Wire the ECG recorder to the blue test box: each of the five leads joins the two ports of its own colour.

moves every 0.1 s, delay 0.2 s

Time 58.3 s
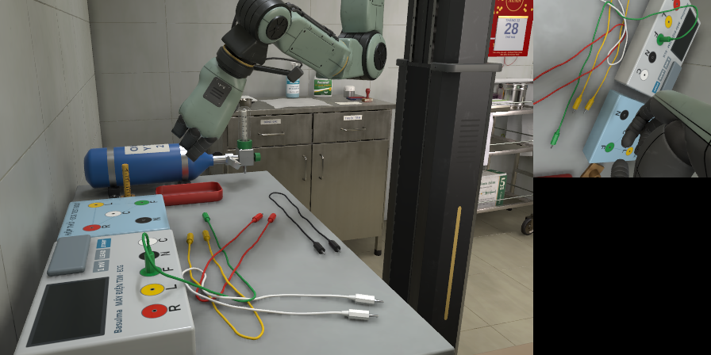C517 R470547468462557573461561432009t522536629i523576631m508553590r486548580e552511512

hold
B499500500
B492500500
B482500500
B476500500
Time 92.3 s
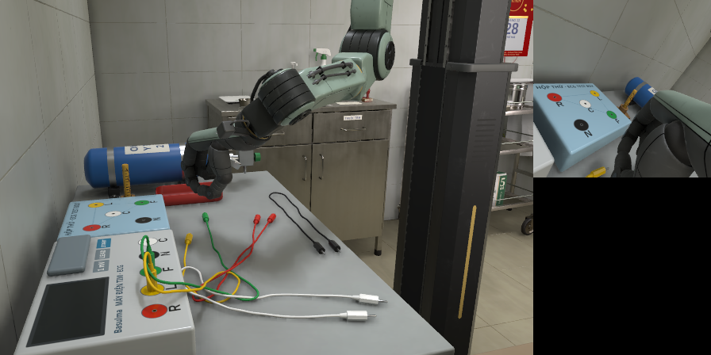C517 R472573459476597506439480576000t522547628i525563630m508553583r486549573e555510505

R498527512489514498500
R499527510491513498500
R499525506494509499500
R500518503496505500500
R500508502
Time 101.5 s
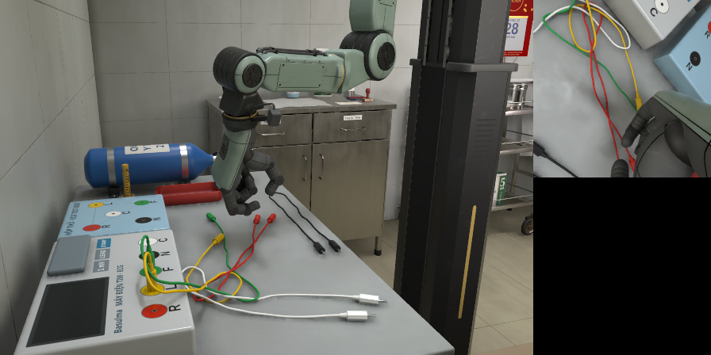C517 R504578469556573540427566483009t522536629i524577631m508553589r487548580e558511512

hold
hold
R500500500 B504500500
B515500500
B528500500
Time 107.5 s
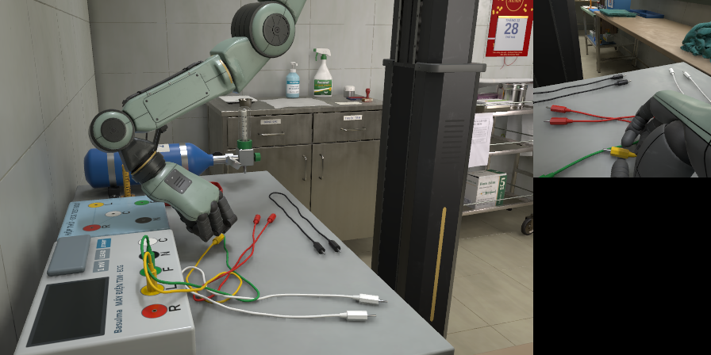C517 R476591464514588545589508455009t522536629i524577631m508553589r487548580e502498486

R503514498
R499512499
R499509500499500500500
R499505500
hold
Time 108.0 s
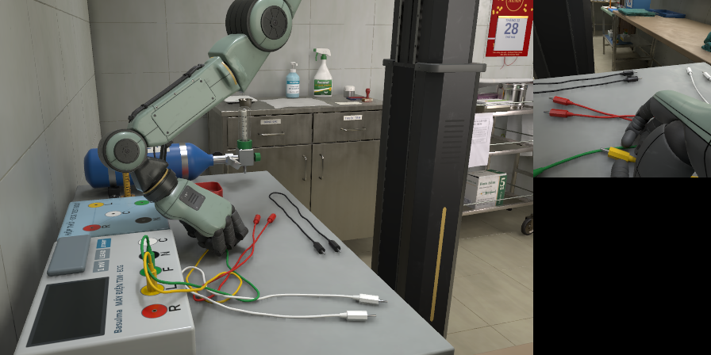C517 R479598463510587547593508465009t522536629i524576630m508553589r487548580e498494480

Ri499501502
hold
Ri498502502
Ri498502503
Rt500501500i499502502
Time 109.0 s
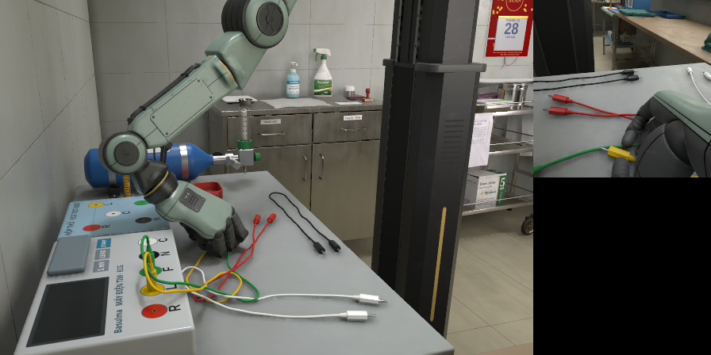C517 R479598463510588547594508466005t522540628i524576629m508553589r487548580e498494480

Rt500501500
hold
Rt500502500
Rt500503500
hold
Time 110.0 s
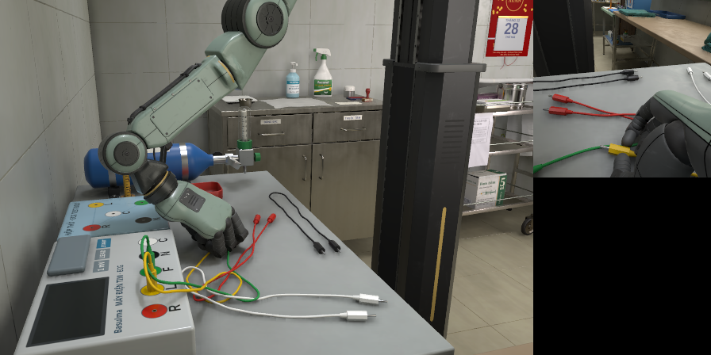C517 R479598463510588547594508466000t522545629i524576629m508553589r487548580e498494480

Rt500500499i500500501
Rt500503497i500496499m500500497r500501497
Rt501506496i501493498m500500496r500500496
Rt501507496
R499501501m500500496r500500497
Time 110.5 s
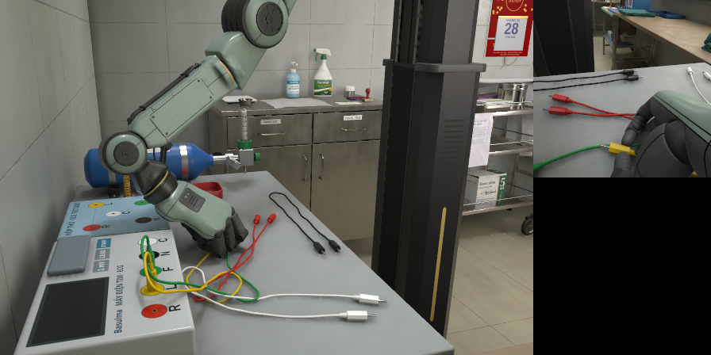C517 R479598463510588547594508466000t522547628i524575628m508553588r487549578e498494480

R499498501m500500496r500500497
R499494501m500500496r500500497
R500488501i501494498m500500496r500501497
R501484501i501494498m500500496r500501497
R501488500
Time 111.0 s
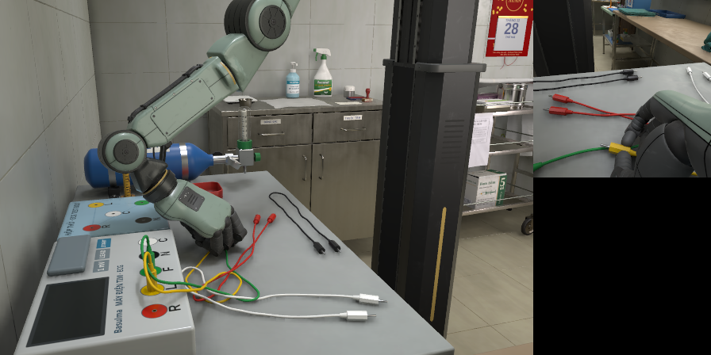C517 R478596463509588547593508465000t523547627i524574629m508553581r487549573e501497483

R500496500m500501497r500501497
hold
hold
Rt501507497m500500499r500501498
R501498501t501509496i501492497r500501499
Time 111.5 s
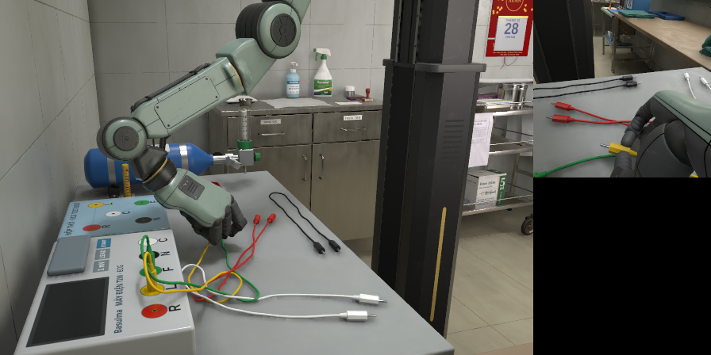C517 R479593463509588547593508465000t523547627i524574629m508554577r486550569e504498484

R501493501t502514492i502487494
R500487500500500501500t502516491i502485493
R499484500500502504500t502517490i503484492
R500484501500503506500
R500486502499505509500
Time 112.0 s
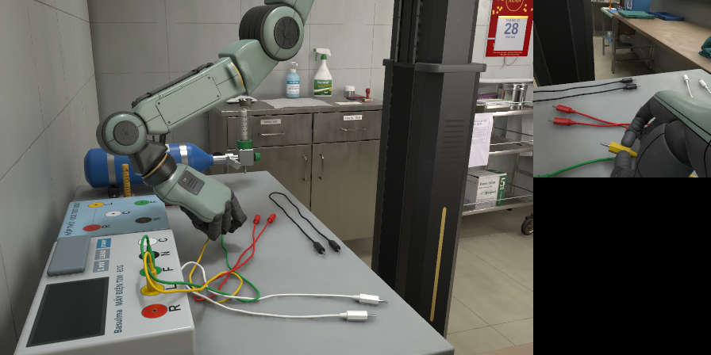C517 R478589463508588546593510465000t523548628i524573629m508554576r486551568e509501487

R500487501499506512500
R501488501499507514500
R501488501499508515500
R501488502499508516500
R500489502498508516500
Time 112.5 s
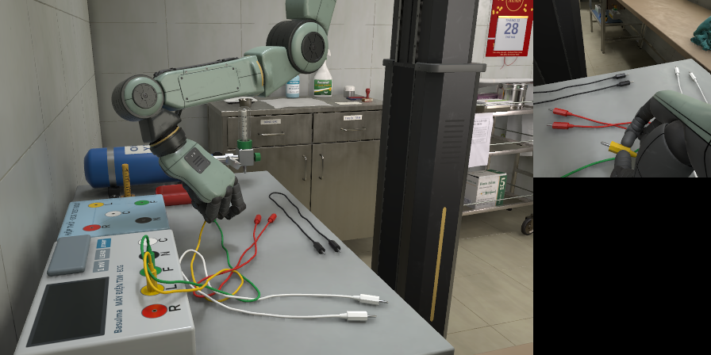C517 R478581463494589544584528454000t523548628i524573629m508554576r486551568e523508497

R499490501498508516500
R499491502499508516500
R499491502499508516500
R499492502498507516500
R498492502498507516500
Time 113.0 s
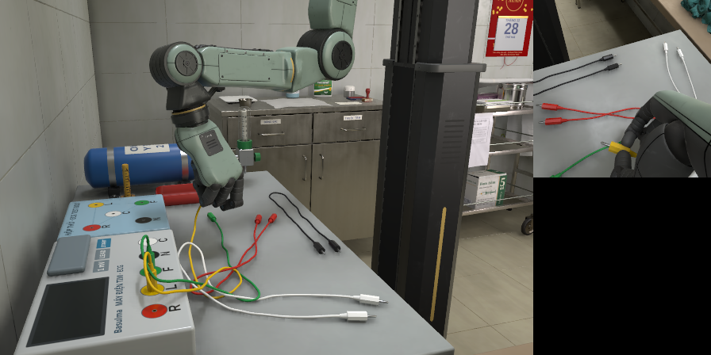C517 R477575464474586545564550441000t523548628i524573629m508554576r486551568e538511506

R498493502499508516500
R496494503499508517500
R495495503498508517500t502514492i503485493
R494497503498508516500t502515491i503485492
R493498504499507516500
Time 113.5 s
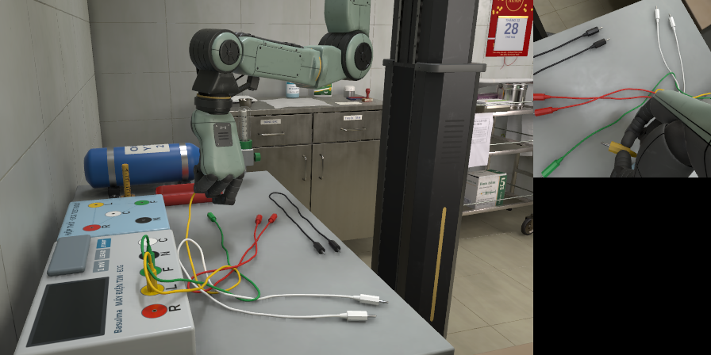C517 R474570466455575548535564432000t523548628i524573629m508554576r486551568e548511515

R492500505499507517500
R492501505498508517500
R491502505498508516500
R490502505498507516500t501516490i503484491
R489502506498507517500
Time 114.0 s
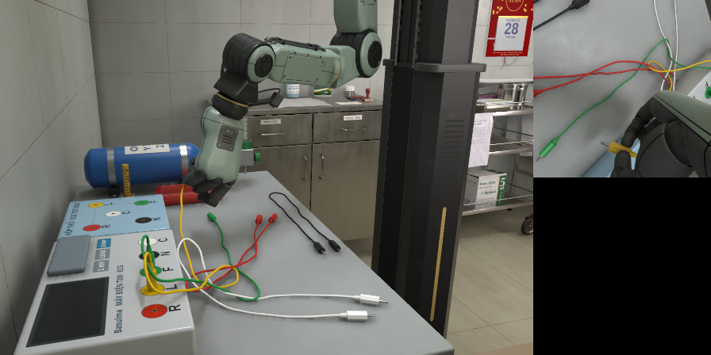C517 R469569468442561554503568427000t523548628i524573629m508554576r486551568e554510523

R488502507499507516500
R487502508499506512500
R486501507499504508500
R491501504t502515491i503485493
R498500501500500501500t502514492i503487494r500501499
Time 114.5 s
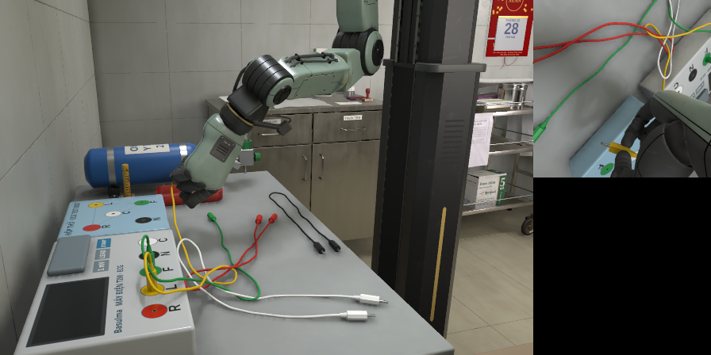C517 R462569472435546561475563427000t523548628i524573629m508554576r486551568e555509525

Rt501512494i502489495
R500500501t501508496i501493497m500501499
Rt500507496
hold
Rt501508496 B499500500
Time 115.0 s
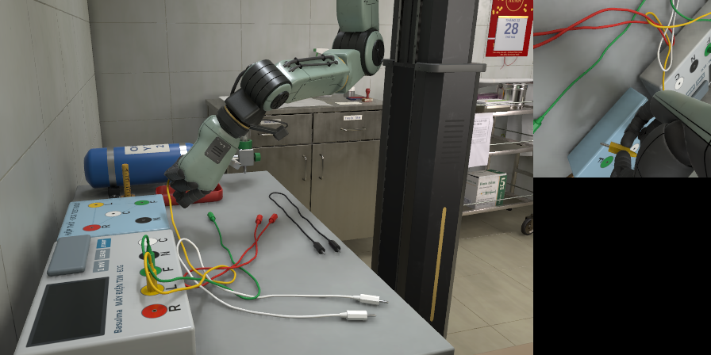C517 R461569473435544561474563427000t523548628i524573630m508554575r486552567e555509525

B491500500
R501500500 B478500500
Rt501509495i501491496m500499501 B467500500
B463500500
Rt501510495 B468500500
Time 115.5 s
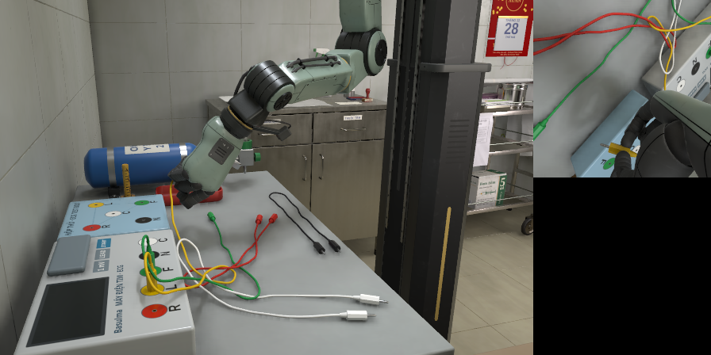C517 R466570474435545562474563427000t523548628i524573630m508555575r486552567e564509527

B481500500
Ri502490496
Rt501511494
Ri502489495
hold
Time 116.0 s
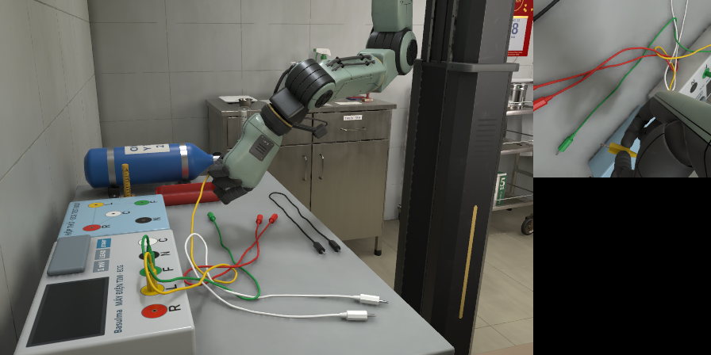C517 R479569476434544561474563427000t523548628i524573630m508554576r486552567e573509528

Rt502512493
hold
hold
hold
hold
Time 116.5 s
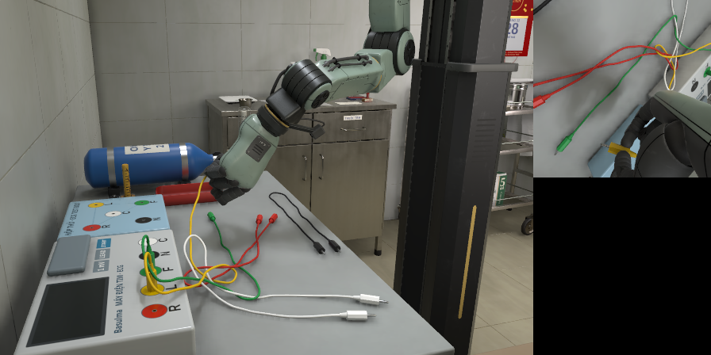C517 R478569476435544561474563427000t523548628i524573630m508554576r486552567e573509528

hold
hold
R495500505499503503500
R487500510497506506500
R479500516496510508500
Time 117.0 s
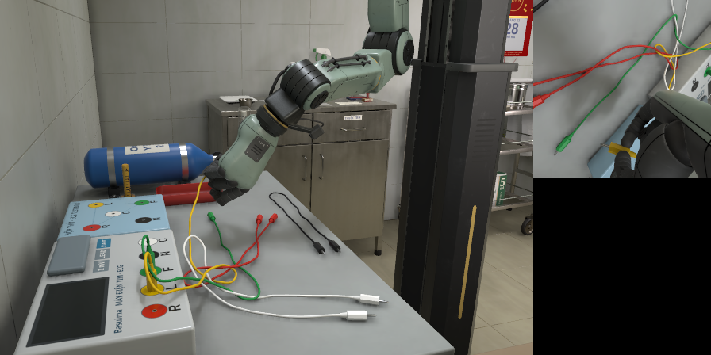C517 R478569476435544562473562427000t523548628i524573630m508554576r486552567e573509528

R473499521495512510500i502488494
R470499523494512512500t502513492i503487494
R469499523494513512500t502515491i503486493
R466499523494512512500t502517490i503484492
R462498522493511513500t502518489i502483491
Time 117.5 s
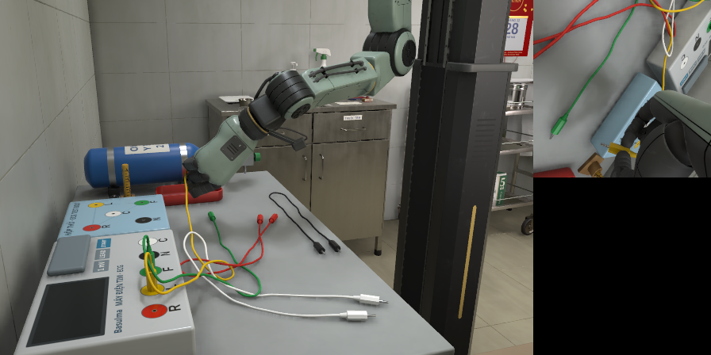C517 R465569487441539571448549430000t523548628i525573630m508554576r486552567e572510523

R458498522493510514500
R454497519493509514500
R451497512493506513500
R450497503492503512500
R452497490492499511500
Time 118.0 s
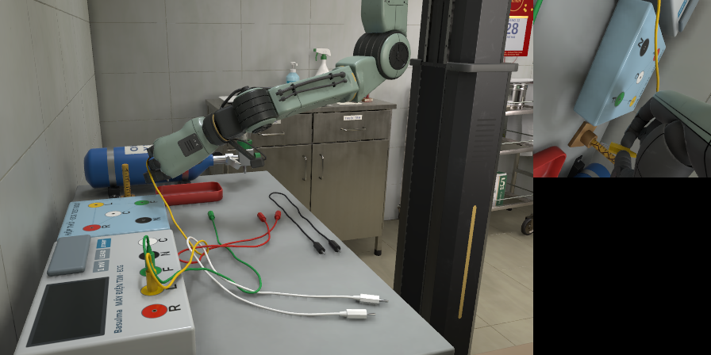C517 R442568499448535577425524438000t523548628i524573630m508554576r486552567e562511514

R457497478492495510500
R465498466491492509500
R475500460491489507500
R486507466493490503500
R493512477495492500500
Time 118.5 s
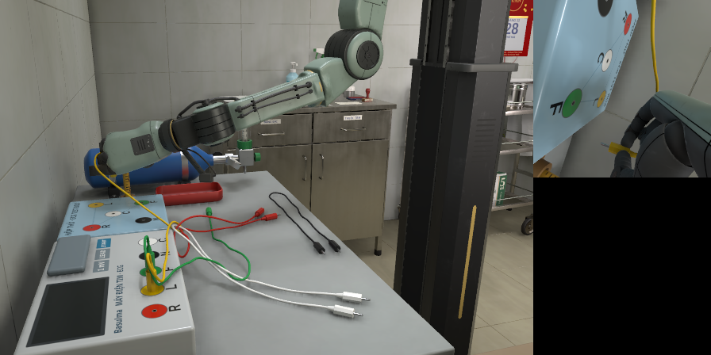C517 R418567488436536568427500432000t523548628i524573630m508554576r486552567e546509506

R497509489
hold
R500500499t502516490i503485492
Rt501512493i502488494m500501499
R500501500t501508496i502492497
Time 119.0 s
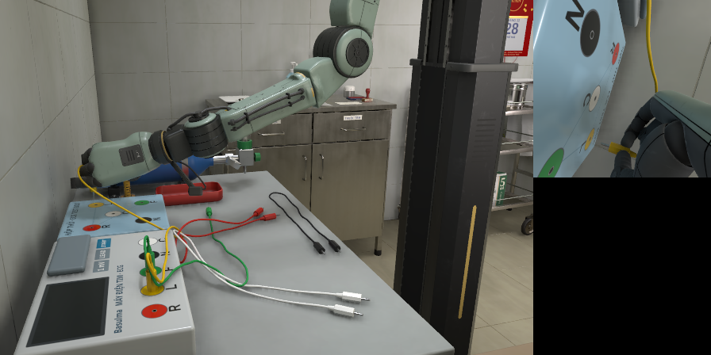C517 R415571480430539560433495426000t523548628i524573630m508554576r486552567e543509505

R499505501499500498500
R498509501499500497500
R499509500499500498500
R500507500
R502504500
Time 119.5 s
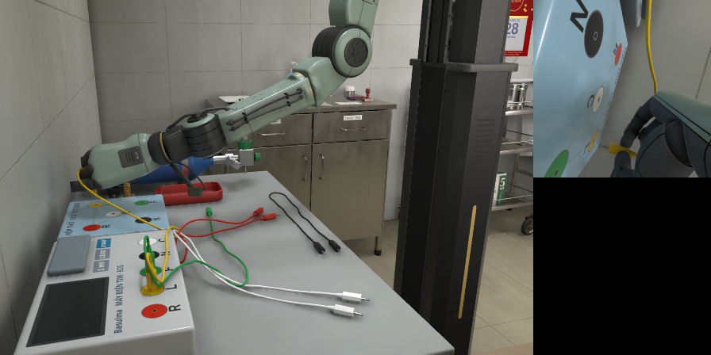C517 R415573480431541560433496426000t523548629i525573630m508555575r486552567e542508504

R503501500t501509495i501491496m500499501
R504501500t501510495
R503501500t501510494i501490495
hold
Rt501511494
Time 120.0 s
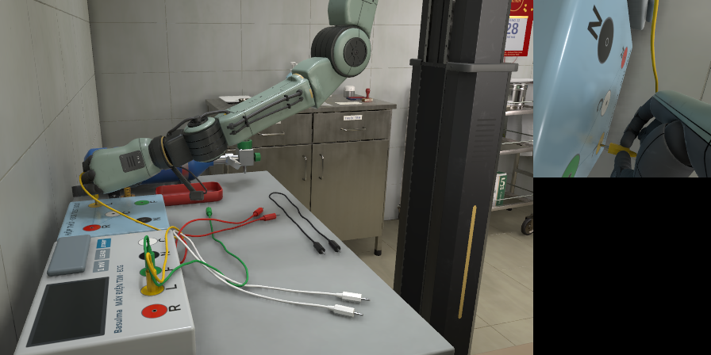C517 R416575479431542559433496426000t522548629i524573630m508554576r486552567e542509504

R499501500
R498501500
R498502500t502513493i502488494
R499503500t503514492i503486493r500500501
Rt503516490i503484492
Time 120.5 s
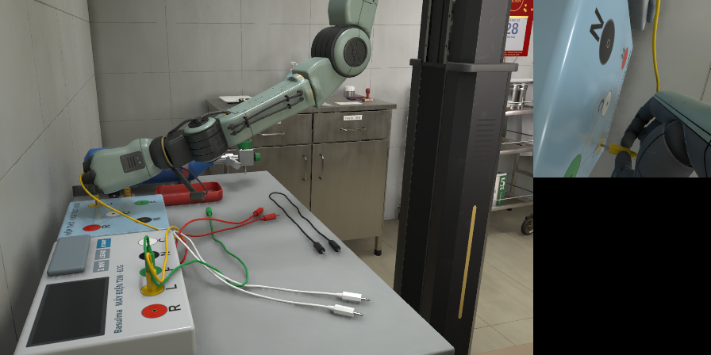C517 R416575479431542559433496426000t522548629i524573630m508554576r486552567e542508504

Rt503518489i503483491
hold
hold
Rt504522485i505478487
Rt503519488i504481490m500501499r500500499
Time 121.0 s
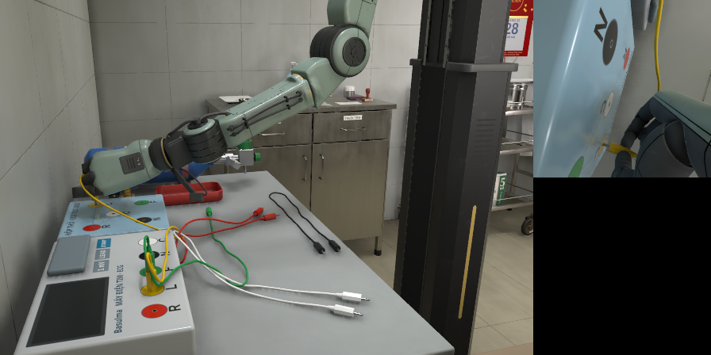C517 R416576479431542559433496426000t522548628i524573630m508554576r486552568e541508504

R499501500500500499500t503515491i503485492m500501498r500500498
R499504500499500498500t502513492i502486493m500501499r500500499
R500506501498500498500t503516491i503484492
R501507501498500498500t504518489i504482490
R501507501499500498500t504521487i504480489m500499501r500500501
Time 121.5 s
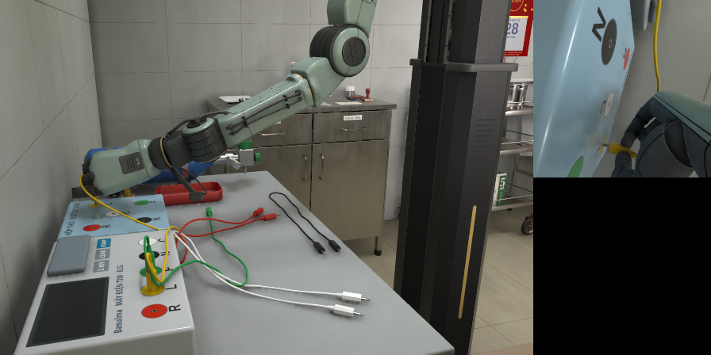C517 R415576479432543559433496426000t522548628i524573630m508555574r486552566e541508504

R502508501499500498500t504523485i503477486
R502508502499500498500t506524484i500476485
R502509502499500498500
R502510502
R501510502
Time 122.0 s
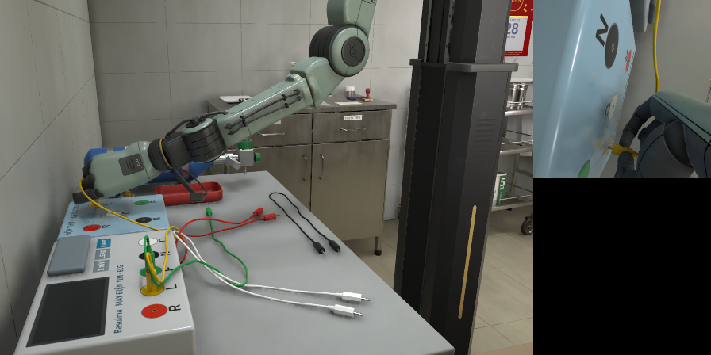C517 R416578479433547557433495426000t518549628i524574631m508554575r486552567e541508504

R502512501
R502513501
hold
R501509502
hold
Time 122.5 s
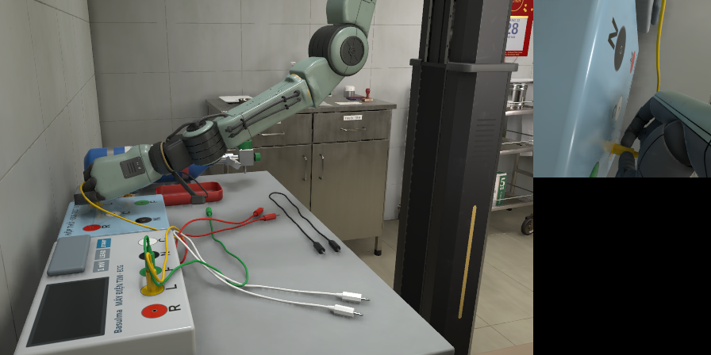C517 R416580479433547557433495426000t518549627i524574631m508554575r486552567e540508504

hold
R499503501t508520488i505479487
R498499501t507516491i504482490m500501499r500500499
R498496501t506512494i503486493
R498495501t505508496i502490495
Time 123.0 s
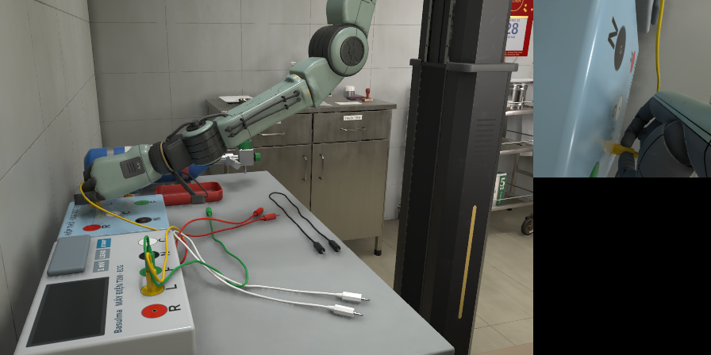C517 R416580479433548557433496426000t519549628i524574631m508554575r486552567e540508504

Rt503507497i499492496
Rt503505497i500493497m500500501
Rt502505498i500494498r500500501
Rt502504498i501495498
Ri500495498m500499500
Rt501500499i500497498m500499503r500498503
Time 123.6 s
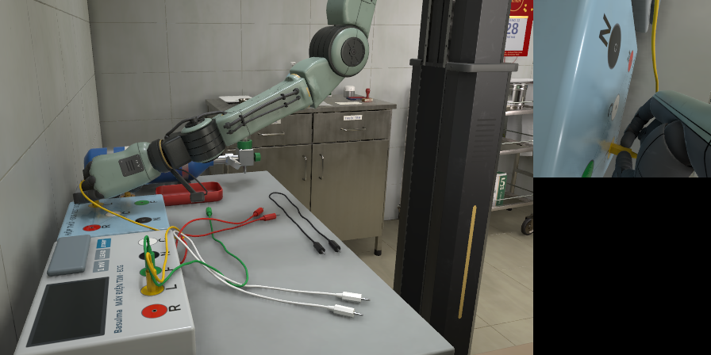C517 R416579479433548557433496426000t521548628i524574631m508555575r486552567e541508504

Rt501493500i500500499m500499507r500498506
Rt501489500i500503500m500498510r500497510
Rt500489500m499500508r500500508
Ri499503500m499500510r500499506
R501499499t500498500m499501509r500499503
R505497495
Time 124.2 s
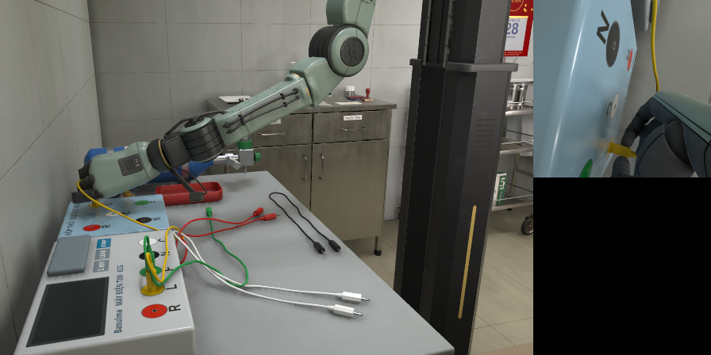C517 R416578480433548557433496426008t522537628i524576631m508553586r487550577e541508504

R509493491m500501504
R512486489i500499500m500500502
R513480489
R508486493
R503495497i500499500m501501498
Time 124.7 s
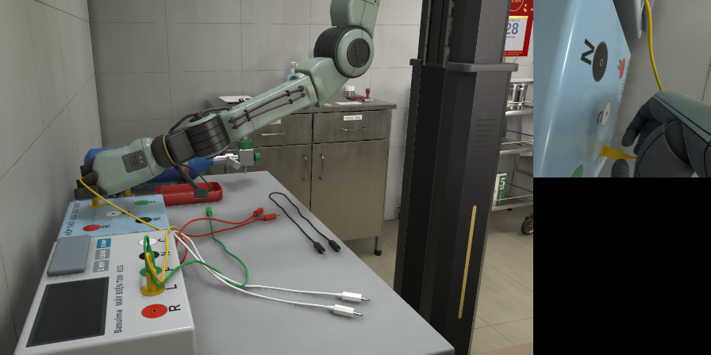C517 R420574476433548557433496426010t522536628i523578630m507553594r487548579e546509506

Rm501501497
hold
Rm500500498
R502498500
R514497506
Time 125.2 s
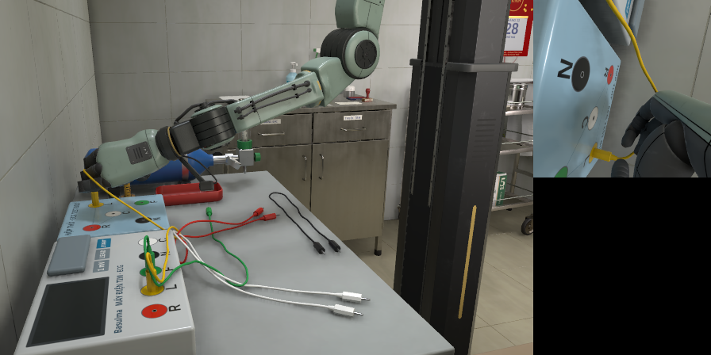C517 R421572475434548558433496426009t522536628i523577630m508553591r487548579e547510506

R527497512
R529497516
R524497519
R520497520
R519497519
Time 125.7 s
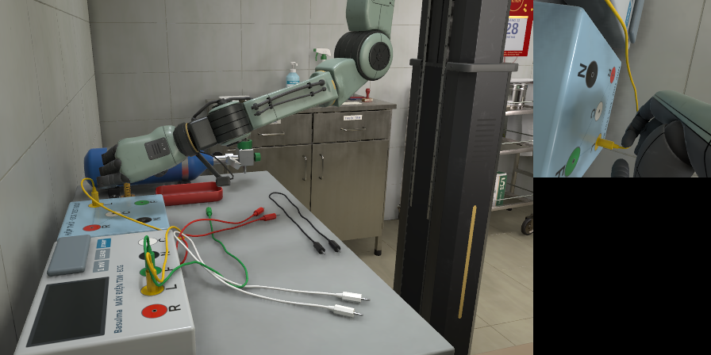C517 R432570480433548557433496425009t522536628i523577630m508553590r487548579e560511513

R522494519
R526491519
R528489519
R525489518
R514494511
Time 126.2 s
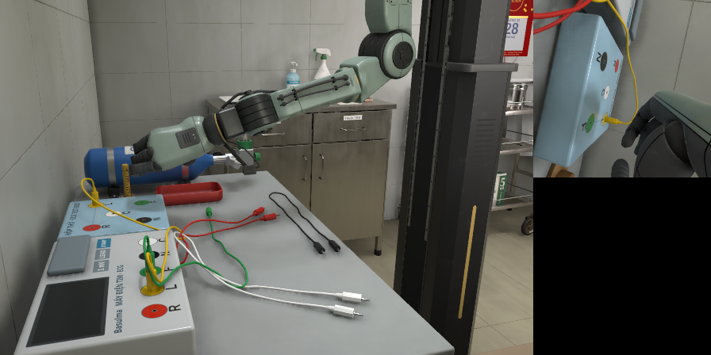C517 R444567491433548557433496425009t522536628i523577630m508553590r487548579e575510521

R504499504
hold
hold
R491500499
R483500499501500499500
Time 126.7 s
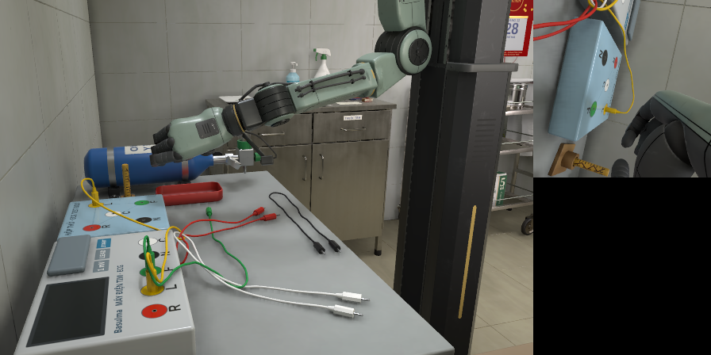C517 R450564495433548557433496426009t522536628i523577630m508553590r487548579e580509524

R484500499502498497500
R489500499503496496500
R493500499503495496500
R494499499503495496500
R494499500503496496500
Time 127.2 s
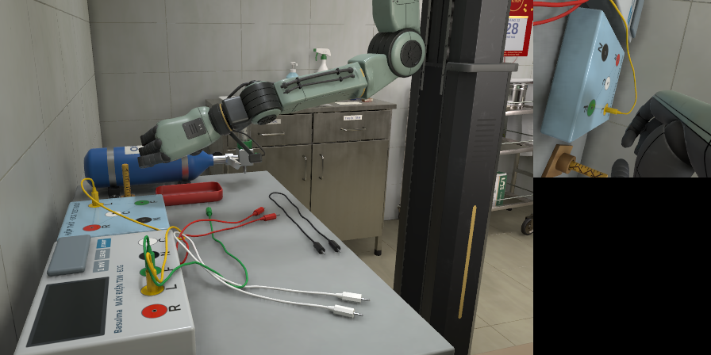C517 R443565494433549557436502423009t522536628i523577630m508553590r487548579e575510520

R493499500503496496500
R493500500503495496500
R494500500503495496500
R496499500503495495500
R497499500504494495500
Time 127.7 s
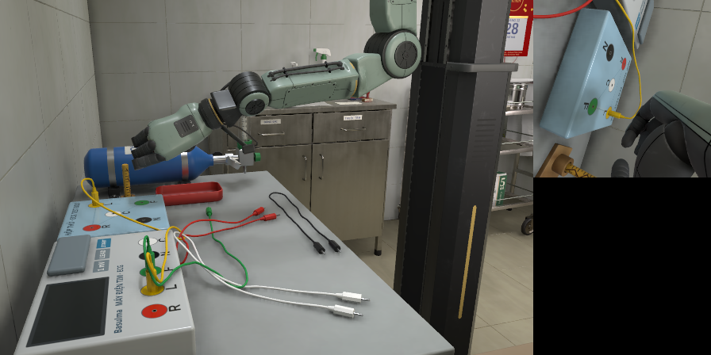C517 R439565494432550553444511418009t522536628i523577630m508553590r487548579e572510518

R501500501504494494500
R504500502505493493500
R507500503506492493500
R509500503506491492500
R509500503507490490500
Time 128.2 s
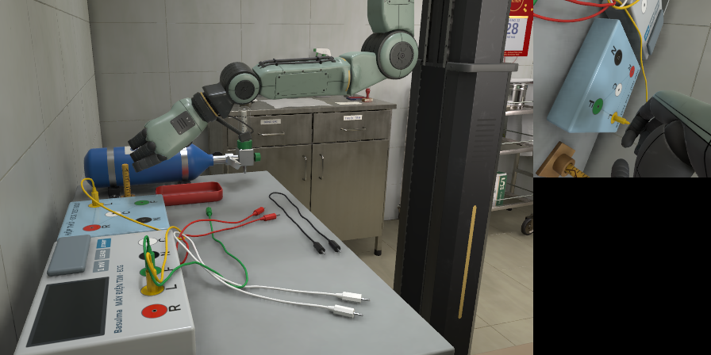C517 R440564494432554549456524413009t522536628i523577630m508553590r487548579e571510517

R510500503508489489500
R510500503508488489500
R509501503508488489500
R509501502509488489500
R509500503509488489500
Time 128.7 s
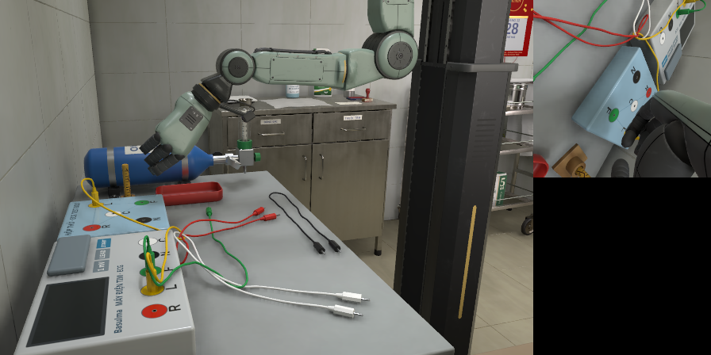C517 R445565495433560543482542411009t522536628i523577630m508553590r487548579e569511516

R509501503509489488500
R508502503509489488500
R508502502508488489500
R508502502508488488500
R508502502509489488500
